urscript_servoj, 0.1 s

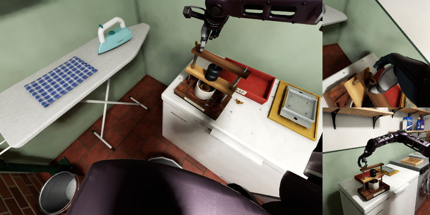R joints 117 19 -113 89 80 -66 78, 587 -22 268, 0 0 -100, 100 -9 0, 47, tips 11 8 104, 20 68 105, 5 67 105, -8 34 56, -18 33 50. Torso joints 699. Base. Head 15 60. Camera 116 15 553, 47 13 -87, 27 -96 0
servoj([2.0474, 0.3370, -1.9788, 1.5504, 1.3902, -1.1586, 1.3614])
rq_move(108)
set_thumb([0.011, 0.008, 0.104])
set_index([0.020, 0.068, 0.105])
set_middle([0.005, 0.067, 0.105])
set_ring([-0.008, 0.034, 0.056])
set_little([-0.018, 0.033, 0.050])
set_torso([0.699])
set_base([0.000, 0.000, 0.0000])
set_head([0.2693, 1.0557])

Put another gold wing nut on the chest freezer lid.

servoj([2.0504, 0.3165, -1.9749, 1.5655, 1.3893, -1.1691, 1.3938])
rq_move(115)
set_thumb([0.012, 0.011, 0.104])
set_index([0.020, 0.067, 0.106])
set_ring([-0.009, 0.034, 0.055])
set_little([-0.017, 0.033, 0.049])
